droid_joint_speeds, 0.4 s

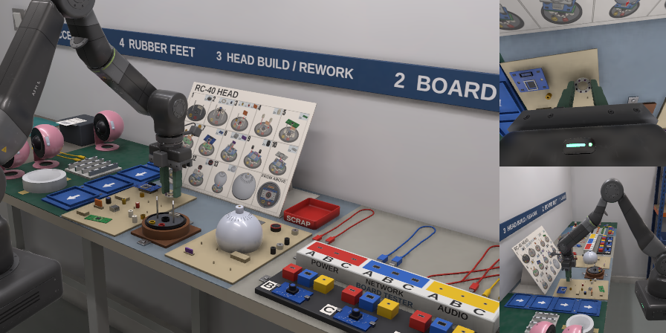R joints 8 45 86 0 49 3, 555 -135 35, -1 0 -100, -20 -98 0, 31. Torso joints 435. Base. Camera -630 -959 596, 84 43 -33, 45 -89 1

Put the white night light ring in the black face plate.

[0.30, -0.43, 0.38, 0.00, 0.04, -1.37, 0.74, 0.000, 0.000, 0.000, 0.000]
